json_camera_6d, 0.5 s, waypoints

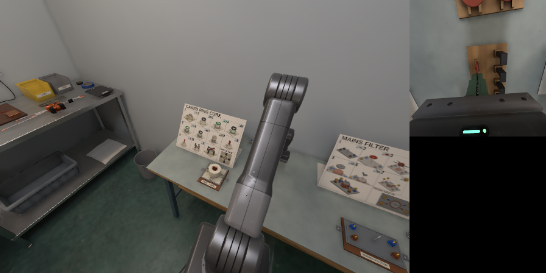R 384 166 923, 0 77 64, -88 -30 36, 2. Base. Camera 790, 0 -77 -64
{"arm": {"position": [0.384, 0.166, 0.923], "rotation": [-0.475, 0.562, -0.677, -0.880, -0.304, 0.365], "gripper": 0.002}, "base": [0.000, 0.000, 0.000]}

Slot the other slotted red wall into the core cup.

{"arm": {"position": [0.373, 0.130, 0.893], "rotation": [-0.475, 0.563, -0.676, -0.880, -0.304, 0.365], "gripper": 0.000}, "base": [0.000, 0.000, 0.000]}
